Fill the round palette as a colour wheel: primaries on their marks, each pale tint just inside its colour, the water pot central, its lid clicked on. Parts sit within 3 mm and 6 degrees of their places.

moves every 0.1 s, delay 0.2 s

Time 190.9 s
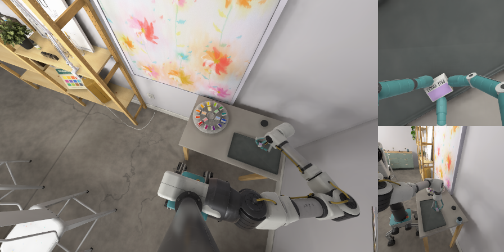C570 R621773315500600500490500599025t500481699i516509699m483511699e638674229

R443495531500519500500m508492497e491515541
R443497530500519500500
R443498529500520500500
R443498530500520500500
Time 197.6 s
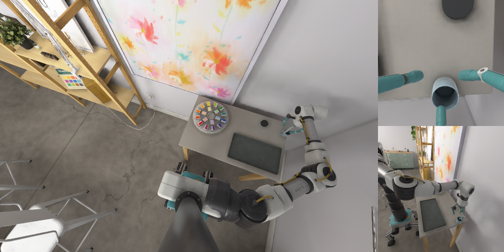C570 R671768339499600500581501558059t500464700i531518700m469518699e632680256

R502500498
hold
hold
hold
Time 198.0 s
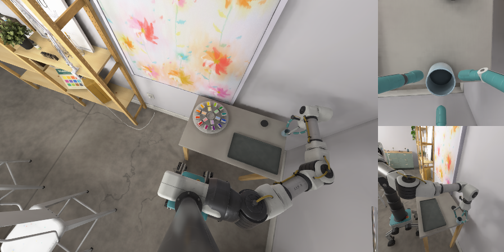C570 R677769338500600500581500558059t500464700i531518700m469518699e631680258

hold
hold
R498497499
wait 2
R497503499
R496509499
R496512499
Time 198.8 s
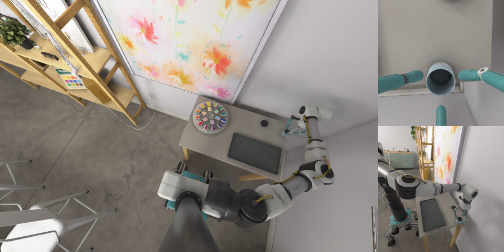C570 R677769338500600500581500558059t500464700i531518700m469518699e631680258

R497512499
R498508500
R499505500
R499502499
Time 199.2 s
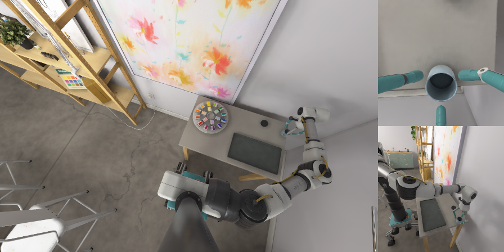C570 R676773338500600500581500558059t500464700i531518700m469518699e631682258

hold
hold
Rt500503500i497499500m502499500
R498498499t500509500i493496500m507496500
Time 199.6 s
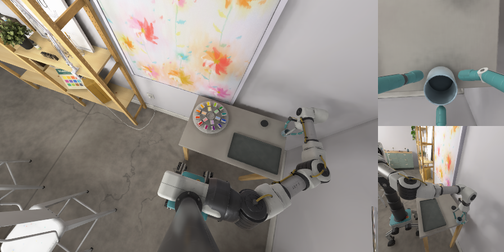C570 R676775338500600500581500558059t500464700i531518700m469518699e630683259

Rt500506500i495497500m505497500
Rt500505499i494496499m506496499
Rt500503500i498499500m501499500
Rt500502500
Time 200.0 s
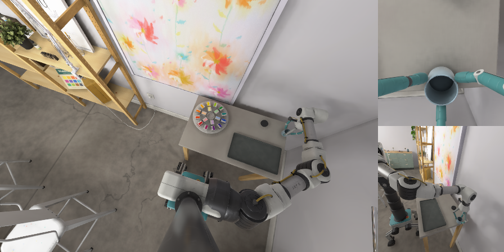C570 R676775338500600500581500558046t500472700i525514699m474515699e630683259

Rt500507498i492496498m508496498
Rt500511497i485491496m515491496
R498496499t500514496i482489494m518489495
R498487499
R497477499
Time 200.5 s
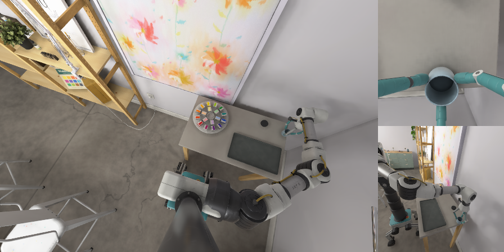C570 R676775338500600500581500558043t500474699i524514699m475515699e630683259

R489472502t500512497m518490495e505488496
R477474504
R461480509
R448486512
